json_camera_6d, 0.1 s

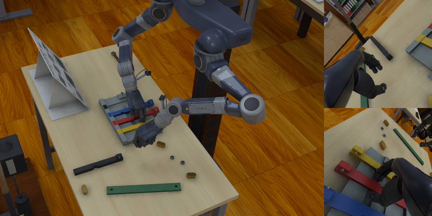R -108 34 2010, -3 71 70, 45 63 -63, 34, tips 14 22 124, 24 71 125, 6 70 126, -10 40 66, -22 39 59. L -71 149 1779, -5 72 69, 97 -13 21, 34, tips 15 -22 124, 24 -71 125, 6 -71 125, -10 -40 66, -21 -39 60. Base. Camera 2307, 5 -72 -69
{"right": {"position": [-0.108, 0.034, 2.010], "rotation": [0.892, -0.298, 0.339, 0.451, 0.632, -0.630], "gripper": 0.034, "thumb": [0.014, 0.022, 0.124], "index": [0.024, 0.071, 0.125], "middle": [0.006, 0.070, 0.126], "ring": [-0.010, 0.040, 0.066], "little": [-0.022, 0.039, 0.059]}, "left": {"position": [-0.071, 0.149, 1.779], "rotation": [-0.239, -0.685, 0.689, 0.969, -0.129, 0.209], "gripper": 0.034, "thumb": [0.015, -0.022, 0.124], "index": [0.024, -0.071, 0.125], "middle": [0.006, -0.071, 0.125], "ring": [-0.010, -0.040, 0.066], "little": [-0.021, -0.039, 0.060]}, "base": [0.000, 0.000, 0.000]}

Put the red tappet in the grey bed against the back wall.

{"right": {"position": [-0.110, 0.028, 2.006], "rotation": [0.893, -0.296, 0.340, 0.449, 0.638, -0.625], "gripper": 0.035, "thumb": [0.015, 0.021, 0.124], "index": [0.024, 0.070, 0.125], "middle": [0.007, 0.071, 0.126], "ring": [-0.010, 0.040, 0.066], "little": [-0.021, 0.040, 0.059]}, "left": {"position": [-0.092, 0.154, 1.779], "rotation": [-0.089, -0.695, 0.714, 0.995, -0.030, 0.095], "gripper": 0.034, "thumb": [0.015, -0.021, 0.124], "index": [0.024, -0.071, 0.125], "middle": [0.007, -0.071, 0.125], "ring": [-0.010, -0.040, 0.066], "little": [-0.021, -0.039, 0.060]}, "base": [0.000, 0.000, 0.000]}
